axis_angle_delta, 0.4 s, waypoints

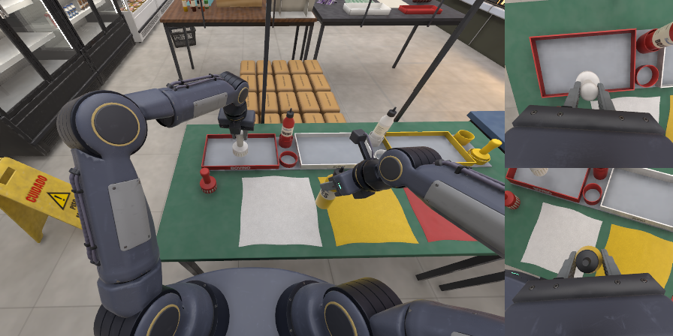R 357 -220 181, 44 19 -88, 40 -91 0, 45. L 588 46 143, 25 -4 -97, -15 -99 0, 31. Base. Head 0 52. Camera 47 2 648, 61 0 -79, 0 -100 0

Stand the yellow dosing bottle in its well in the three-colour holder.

right position: 0.0 -0.1 0.0; rotation: 0.99 -0.15 0.01 0.1; gripper: 4.2
left position: 0.0 -0.1 0.0; rotation: 1.00 -0.03 -0.05 0.1; gripper: 2.5
base: 0.0 -5.2 0.1
head: -0.1 0.0
